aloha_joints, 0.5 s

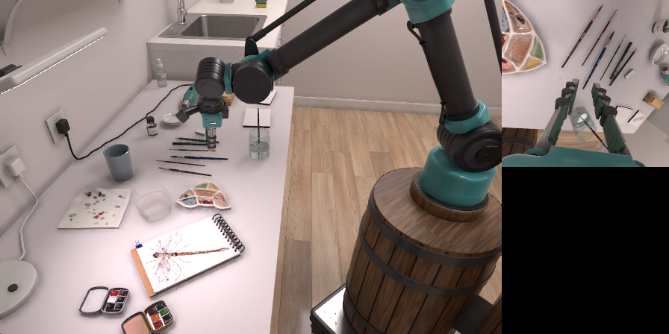R joints -50 32 124 -22 83 -14, 730 433 117, 37 -14 -92, 83 -39 39, 28. Camera -58 871 668, 65 -48 -59, -60 -80 0
[-0.872, 0.561, 2.171, -0.382, 1.441, -0.244, 0.24]

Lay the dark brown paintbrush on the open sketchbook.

[-0.815, 0.568, 2.208, -0.183, 1.258, -0.051, 0.24]
